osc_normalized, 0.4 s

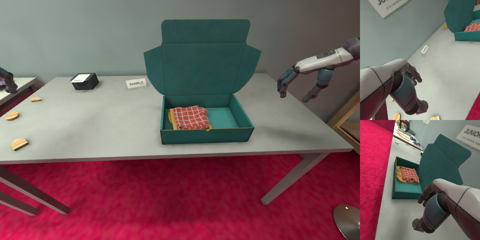R 663 -480 207, 0 0 -100, 58 81 0, 50, tips 21 23 153, 30 93 155, 6 93 154. L 709 573 239, 1 1 -100, -90 43 -1, 59, tips 21 -18 153, 30 -98 155, 6 -98 155. Base. Head -5 42. Camera 246 -7 492, 74 -7 -67, -9 -100 0

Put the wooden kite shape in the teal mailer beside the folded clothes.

[-0.101, -0.159, 0.000, 0.000, 0.000, 0.000, 0.16, 0.000, 0.000, 0.000, 0.000, 0.000, 0.000, 0.000, 0.000, 0.000, 0.000, 0.000, 0.000, 0.000, 0.000, 0.000, 0.00, 0.000, 0.000, 0.000, 0.000, 0.000, 0.000, 0.000, 0.000, 0.000, 0.099, 0.162, 0.000, 0.000, 0.000]
